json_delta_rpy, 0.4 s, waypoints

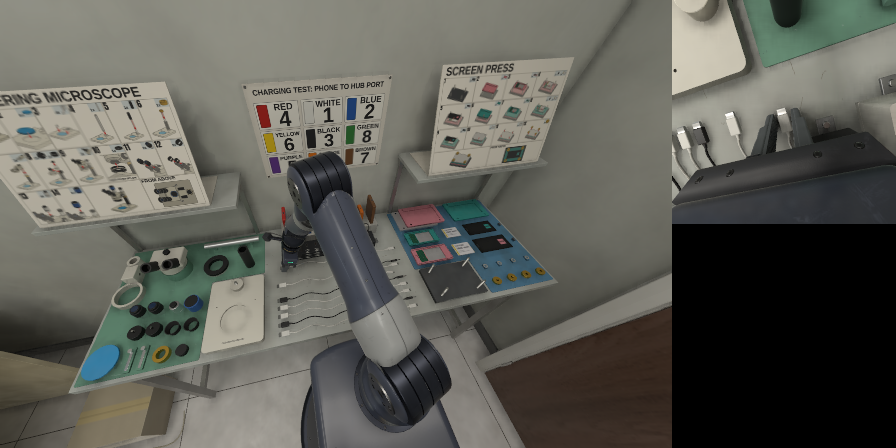R 504 236 16, 1 34 -94, 100 -2 1, 22. Base. Head -12 48. Camera 19 138 762, 65 -14 -74, -21 -98 0

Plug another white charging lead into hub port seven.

{"arm": {"position": {"x": -21.6, "y": -1.5, "z": 0.2}, "rotation": {"roll": 2.5, "pitch": 0.1, "yaw": 0.0}, "grip": 0.16}, "base": {"forward": 0.1, "left": -0.1, "turn_left": 0.0}, "head": {"pan": -0.1, "tilt": 0.0}}
